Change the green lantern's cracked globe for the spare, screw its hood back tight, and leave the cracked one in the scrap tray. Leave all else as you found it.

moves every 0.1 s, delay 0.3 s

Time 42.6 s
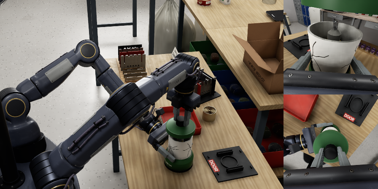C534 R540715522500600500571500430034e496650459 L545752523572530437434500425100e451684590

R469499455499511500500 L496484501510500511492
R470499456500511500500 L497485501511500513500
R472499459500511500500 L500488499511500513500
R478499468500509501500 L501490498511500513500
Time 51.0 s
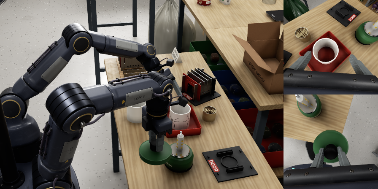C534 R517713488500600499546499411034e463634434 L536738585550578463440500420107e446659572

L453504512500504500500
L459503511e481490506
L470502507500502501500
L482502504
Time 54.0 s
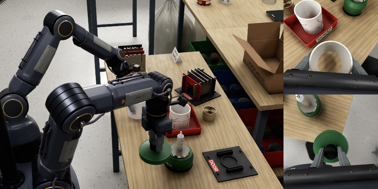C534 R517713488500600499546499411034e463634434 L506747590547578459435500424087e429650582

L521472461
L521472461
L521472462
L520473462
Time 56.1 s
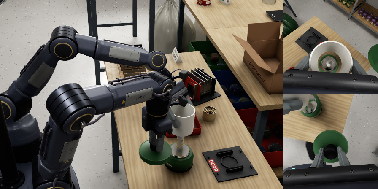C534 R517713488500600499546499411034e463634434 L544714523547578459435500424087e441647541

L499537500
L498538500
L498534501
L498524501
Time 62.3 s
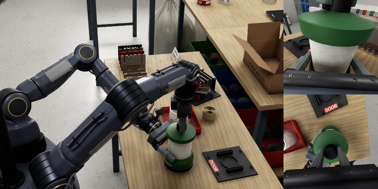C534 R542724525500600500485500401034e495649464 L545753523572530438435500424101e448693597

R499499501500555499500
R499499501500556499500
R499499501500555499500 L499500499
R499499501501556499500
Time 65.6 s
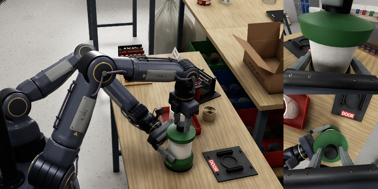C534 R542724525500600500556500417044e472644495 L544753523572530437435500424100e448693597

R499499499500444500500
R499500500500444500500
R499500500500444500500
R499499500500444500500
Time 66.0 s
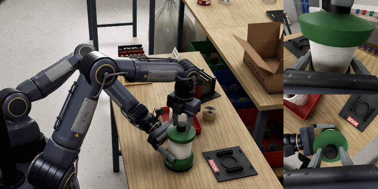C534 R542724525500600500586500448044e473644492 L544753523572530437435500424100e448693597

R499499499500444500500
R499499499500444500500
R499499499500444500500
R499499500500444500500
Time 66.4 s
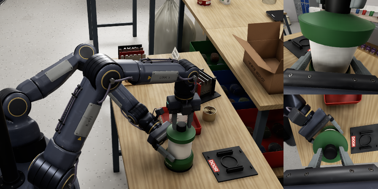C534 R542724525500600500596500529044e477643486 L544753523572530438435500424100e448693597

R499500500500443500500
R499499499500444500500
R499499499500445501500
R499499500500445501500
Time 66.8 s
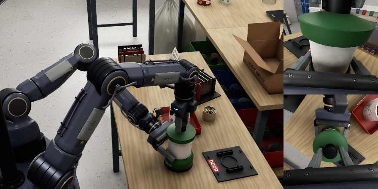C534 R542724525501600500541500591044e481643480 L544753523572530437435500424100e448693597

R500500500500445500500
R499500499500444500500
R499499499500444500500
R499499500500445500500
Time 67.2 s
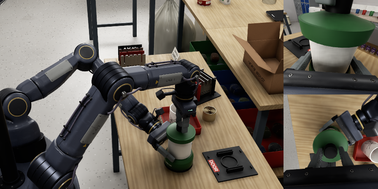C534 R542724525499600500461499592044e484644476 L544752523572530438435500424100e448693597

R499499500500444500500
R499500499500445500500
R499499499500444500500
R499499500500444500500
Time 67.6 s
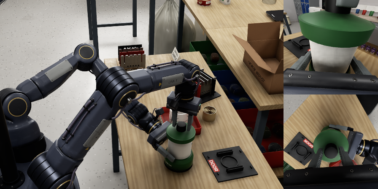C534 R542724525500600500405500532044e488645472 L544752523572530437435500424100e448693597

R499499500500444500500
R499500499500445500500
R499500499500443500500
R499500500500445500500
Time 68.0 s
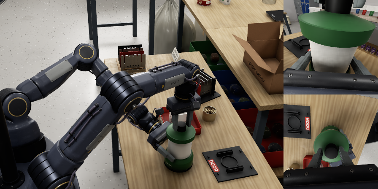C534 R542724525500600500412499452044e491647468 L544752523572530438435500424100e448693598

R499499500500444500500
R499499499500444500500
R499500499500445500500
R499500500500447500500
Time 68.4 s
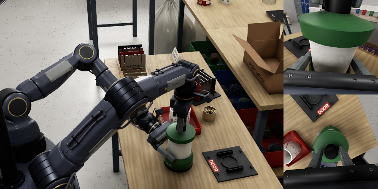C534 R542724525500600499478499402044e494649465 L544752523572530437435499424100e448693598

R500499500500456500500
R500499500500470500460
R499499500500483500460
R499499499500492500460
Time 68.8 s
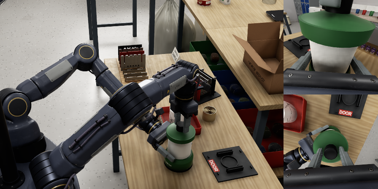C534 R542724525500600499555499416044e497651462 L544752523572530438435499424100e448693598

R499499499500497500462
hold
hold
hold
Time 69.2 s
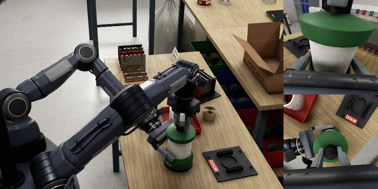C534 R542724525500600499573499431035e498652461 L544752523572530437435499424100e448693597

hold
R499500499500524500500
R499500499500547500500
R499500499500554500500
R499500499501555500500
R499500499501556500500
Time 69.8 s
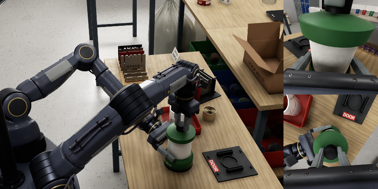C534 R542724525500600499554499416034e498652462 L544752523572530437435499424100e448693597

R499500500501556500500
R499500500501556500500
R499500501500555499500
R499500501500556499500
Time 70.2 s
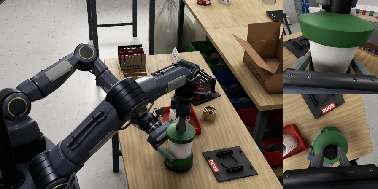C534 R542724525500600499474499403034e495650465 L544752523572530437435499424100e448693597

R499500501501556499500
R499500502501557499500
R500500502501556499500
R500500502500554499500
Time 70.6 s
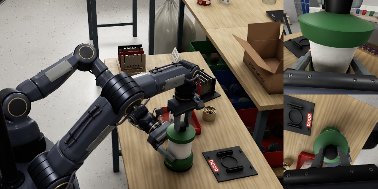C534 R542724525499600499411499454034e492647468 L544752523572530438435499424100e448693598

R500500502500556499500
R501500502500555499500
R501500501500556499500 L499500498501501499500
R501500501500555498500
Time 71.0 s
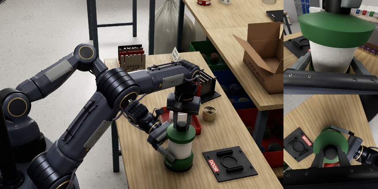C534 R541724525499600499406499535034e489646471 L544752523572530438435499424100e448693598

R501500501500556498500
R501500500500556498500
R502500500500555499500
R502500500499556499500
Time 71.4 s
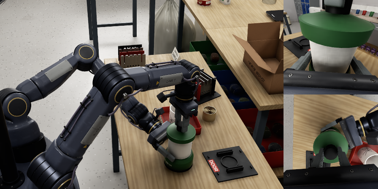C534 R541724525499600500464499593034e485644475 L544752523572530438435499424100e448693597

R502500500499556499500 L499500499
R501500499499556499500
R501500499499556499500
R501500499499556499500
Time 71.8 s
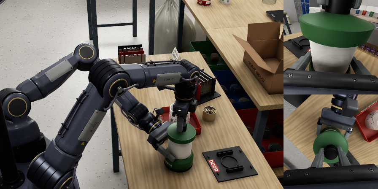C534 R541724525499600501545500589034e482643479 L545752523572529437435499424100e448693597

R500500498499556499500e490502519
R500500498499556500500
R500500498499555500500
R500500498499555500500
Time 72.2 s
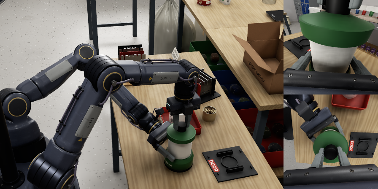C534 R541724526500600501597500526034e478643484 L544752523572529437435499424100e448693597

R499500498499553500500
R499500498499544500500
R499500498500530500510
R499500498500517500500
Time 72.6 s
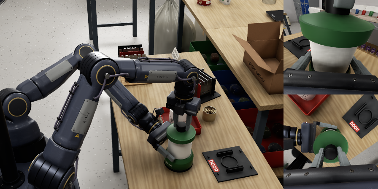C534 R542724525500600500584500446034e474644491 L544752523572529437434500425100e448693597

R499500499500508500500e499504508
hold
hold
R499500499500500500500
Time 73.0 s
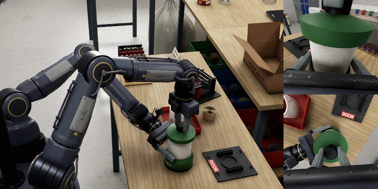C534 R542724525501600500557500418034e472644495 L544752523572529437434500425100e448693597

hold
hold
R499499499
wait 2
R499499500500477500500
R499499500500453500500
R499499499500445500500
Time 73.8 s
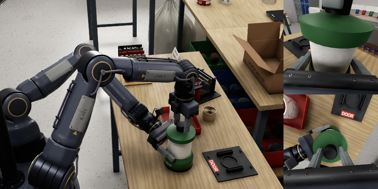C534 R542724525500600500556500417044e471645496 L544752523572529437434499425100e448693597

R499499499500444500500
R499499499500445500500
R499500499500445500500
R499500500500445500500
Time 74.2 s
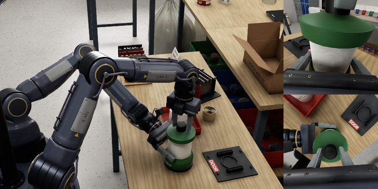C534 R542724525500600500591500459044e474644492 L544752523572530437434499425100e448693597

R499499500500443500500
R499499500500444500500
R499499499500445500500
R499499499500445500500
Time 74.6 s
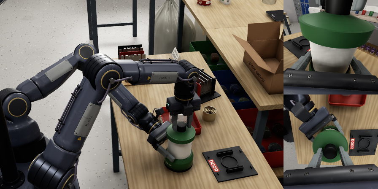C534 R542724525500600500592500540044e477643485 L544752523572530437434499425100e448693597

R499499499500444500500
R499499499500444500500
R499500500500444500500
R499500500500445500500
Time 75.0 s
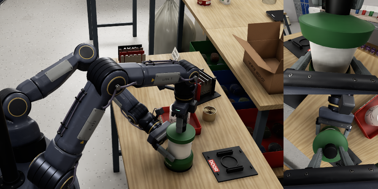C534 R542724525500600500532499595044e481643480 L544752523572530437434499425100e448693597

R499499499499445500500
R499499499500444500500
R500499500500445500500
R500499499500444500500
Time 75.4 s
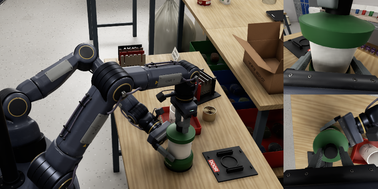C534 R542724525500600501452499587044e485644475 L544752523572530437434499425100e448693597

R499499499500445500500
R498500499500443500500
R499500500500444500500
R499499500500445500500
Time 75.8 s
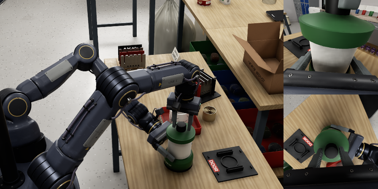C534 R542724525500600500403500523044e488645471 L544752523572530437434499425100e448693597

R499499499500445500500
R499500499500444500500
R499500500500444500500
R499499500500446500500
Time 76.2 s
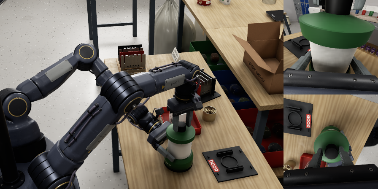C534 R542724525500600500418500442044e491647468 L544752523572530437434499425100e448693597

R499499499500444500500
R499499499500444500500
R499500500500447500500
R499500500500457500500
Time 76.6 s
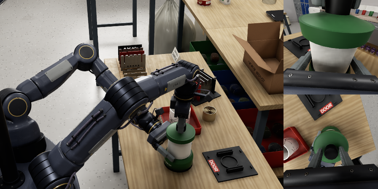C534 R542724525500600499488499401044e495649465 L544752523572530437434499425100e448693597

R499499500500470500460
R500499499500482500460
R499499499501492500460
R499499499501498500500
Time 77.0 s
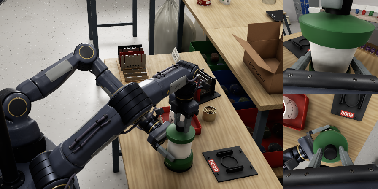C534 R542724525500600499559499420044e497652462 L544752523572530437434499425100e448693597

R499499500500499500462
hold
hold
hold
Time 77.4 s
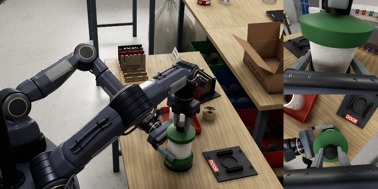C534 R541724525500600500572500431035e498652461 L544752523572530437434500425100e448693597

hold
R500499499500524500500
R500499499500547500500
R499499499500555500500
R499499499500556500500
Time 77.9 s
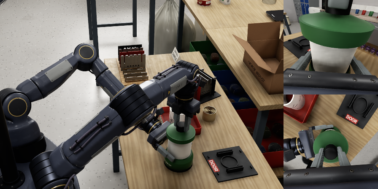C534 R542724525500600500573500431034e498652461 L544752523572530437434499425100e448693597

R499499500500557500500
R499499500500556500500
R499499500500555500500
R499499500500555500500
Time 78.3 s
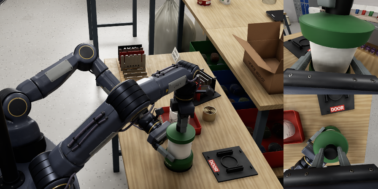C534 R542724525500600500506500400034e495650464 L544752523572530437434500425100e448693597

R500499500500555500500
R500499501500556500500
R500499501500555500500
R500499501500556499500
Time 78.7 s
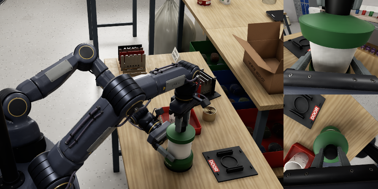C534 R542724525499600500430500429034e492648467 L544752523572530437434499424100e448693597

R500500501500557499500
R500500501500555499500
R500500501500556499500
R501500501500555499500
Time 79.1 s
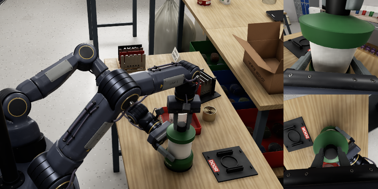C534 R541724525499600500400499505034e489646470 L544752523572530437435499424100e448693597

R501500501500555499500
R501500500500555499500
R501500500500555499500
R501500500500556499500e491498515
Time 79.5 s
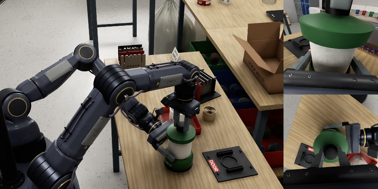C534 R541724525499600500437499578034e486644474 L544752523572529437435499424100e448693597

R501500500500556499500
R501500500499556499500
R501500500499556499500
R501500499500555499500
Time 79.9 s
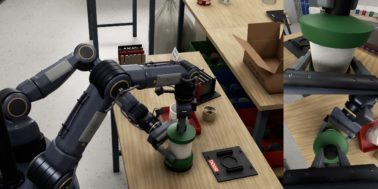C534 R541724525499600501515500599034e482643479 L544752523572530437435499424100e448693597

R501500499500556499500
R500500499499557499500
R500500499499556499500
R500500499500556499500
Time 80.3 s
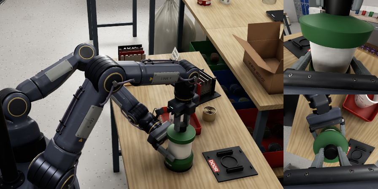C534 R541724525500600501583500556034e478643484 L544752523572529437434499424100e448693597

R500500498500555500500
R500500499500554500500
R499500499499543500500
R499500499499531500510
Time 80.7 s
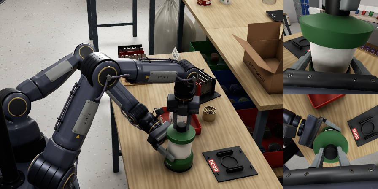C534 R541725525500600500597500475034e475643490 L544752523572529437434500425100e448693597

R499499499500518500500
R499499499500508500500
hold
R499500499
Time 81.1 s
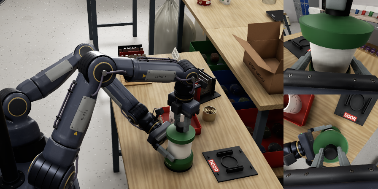C534 R542725525500600500562500421034e472645495 L544752523572529437434499425100e448693597

hold
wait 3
R499499499500477500500
R500499499500454500500
R500499499500446500500
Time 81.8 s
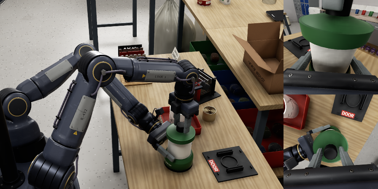C534 R542725525500600500556500417044e472645496 L544752523572529437434499425100e448693597

R499499499500444500500
R499499500500445500500
R499499500500444500500
R499499499501444500500
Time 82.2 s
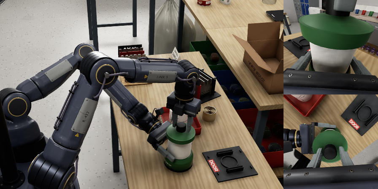C534 R542725525500600500591500459044e474644492 L544752523572530437434499425100e448693597

R499499499500445500500
R499500499500444500500
R499500500500444500500
R499499499500444500500
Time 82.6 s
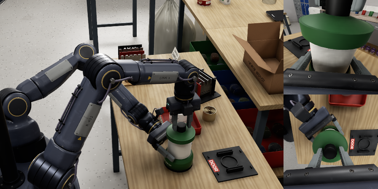C534 R542725525500600500592500540044e478643485 L544752523572530437434499425100e448693597

R499499499500444500500
R499499499500445501500
R499500500500445501500
R499500500500443500500
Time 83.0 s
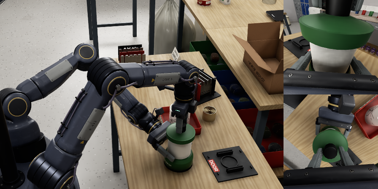C534 R542725525500600500532500595044e481643480 L544752523572530437434499425100e448693597

R499499499500445499500
R499499499500444500500
R500499499500445500500
R500499500500445500500
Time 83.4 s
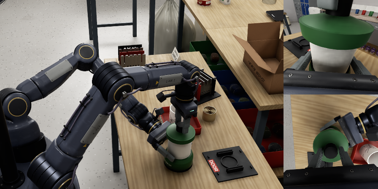C534 R542725525500600500452499588044e485644475 L544752523572530437434499425100e448693597

R499499500500445500500
R499500499500444500500
R499500499500443500500
R499499500500445500500
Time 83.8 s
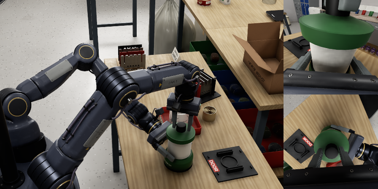C534 R542725525500600500403500522044e489645471 L544752523572530437434499425100e448693597

R499499500500445500500
R499499499500445500500
R499500499500444500500
R499500500500445500500
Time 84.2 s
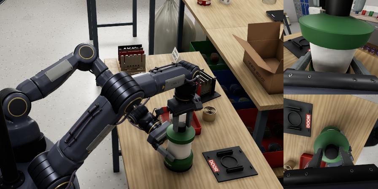C534 R542725525499600500418499442044e492647468 L544752523572530437434499425100e448692597

R499500500500445500500
R499499499500445500500
R499499499500447500500
R499499499501457500500
